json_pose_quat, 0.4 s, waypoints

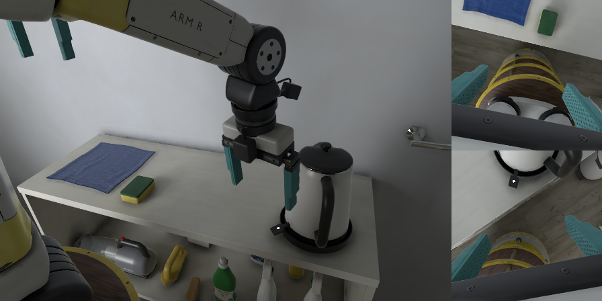R 382 -399 230, 15 -5 -99, -35 -94 0, 110. L 424 92 452, 0 0 -100, 0 -100 0, 110. Camera -53 -502 577, 80 32 -51, 35 -94 -4
{"right": {"position": [0.382, -0.399, 0.230], "rotation": [0.013, 0.981, -0.175, 0.080], "gripper": 0.110}, "left": {"position": [0.424, 0.092, 0.452], "rotation": [0.000, -1.000, 0.000, 0.001], "gripper": 0.110}}

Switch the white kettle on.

{"right": {"position": [0.371, -0.401, 0.244], "rotation": [0.010, 0.984, -0.162, 0.066]}, "left": {"position": [0.425, 0.092, 0.452]}}
